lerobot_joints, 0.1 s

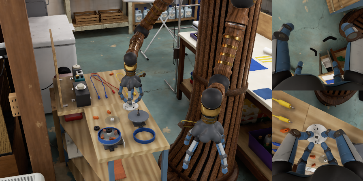R joints 79 38 -120 113 32 -91 -1, 463 -198 50, 0 0 -100, 65 76 0, 43, tips 0 -32 179, 31 0 179, 0 31 179, -31 0 179. L joints 17 21 18 95 -7 -116 53, 586 542 178, 0 0 -100, 0 -100 0, 195, tips 0 110 179, 110 0 179, 0 -110 179, -110 0 179. Torso joints 597. Base. Camera 1429 1243 1089, -50 -72 -49, -82 58 -1
{"right_j1.pos": 78.9, "right_j2.pos": 38.2, "right_j3.pos": -119.8, "right_j4.pos": 112.8, "right_j5.pos": 32.2, "right_j6.pos": -91.0, "right_j7.pos": -1.2, "right_grip.pos": 22, "right_thumb_x.pos": 0.0, "right_thumb_y.pos": -31.7, "right_thumb_z.pos": 179.1, "right_index_x.pos": 31.2, "right_index_y.pos": 0.0, "right_index_z.pos": 178.7, "right_middle_x.pos": 0.0, "right_middle_y.pos": 31.3, "right_middle_z.pos": 178.7, "right_ring_x.pos": -31.3, "right_ring_y.pos": 0.0, "right_ring_z.pos": 178.7, "left_j1.pos": 17.2, "left_j2.pos": 21.3, "left_j3.pos": 17.7, "left_j4.pos": 95.3, "left_j5.pos": -6.9, "left_j6.pos": -115.5, "left_j7.pos": 53.2, "left_grip.pos": 100, "left_thumb_x.pos": 0.0, "left_thumb_y.pos": 109.7, "left_thumb_z.pos": 178.8, "left_index_x.pos": 109.8, "left_index_y.pos": 0.0, "left_index_z.pos": 178.8, "left_middle_x.pos": 0.0, "left_middle_y.pos": -109.8, "left_middle_z.pos": 178.8, "left_ring_x.pos": -109.8, "left_ring_y.pos": 0.0, "left_ring_z.pos": 178.8, "t1.pos": 596.7, "forward.pos": 0.0, "left.pos": 0.0, "turn_left.pos": 0.0}

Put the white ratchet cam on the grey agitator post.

{"right_j1.pos": 78.9, "right_j2.pos": 38.2, "right_j3.pos": -119.8, "right_j4.pos": 112.6, "right_j5.pos": 32.2, "right_j6.pos": -90.8, "right_j7.pos": -1.3, "right_grip.pos": 22, "right_thumb_x.pos": 0.0, "right_thumb_y.pos": -31.5, "right_thumb_z.pos": 179.0, "right_index_x.pos": 31.6, "right_index_y.pos": 0.0, "right_index_z.pos": 178.9, "right_middle_x.pos": 0.0, "right_middle_y.pos": 31.7, "right_middle_z.pos": 178.9, "right_ring_x.pos": -31.7, "right_ring_y.pos": 0.0, "right_ring_z.pos": 178.9, "left_j1.pos": 17.2, "left_j2.pos": 21.3, "left_j3.pos": 17.7, "left_j4.pos": 95.3, "left_j5.pos": -6.9, "left_j6.pos": -115.5, "left_j7.pos": 53.2, "left_grip.pos": 100, "left_thumb_x.pos": 0.0, "left_thumb_y.pos": 109.7, "left_thumb_z.pos": 178.8, "left_index_x.pos": 109.8, "left_index_y.pos": 0.0, "left_index_z.pos": 178.8, "left_middle_x.pos": 0.0, "left_middle_y.pos": -109.8, "left_middle_z.pos": 178.8, "left_ring_x.pos": -109.8, "left_ring_y.pos": 0.0, "left_ring_z.pos": 178.8, "t1.pos": 596.7, "forward.pos": 0.0, "left.pos": 0.1, "turn_left.pos": 0.0}
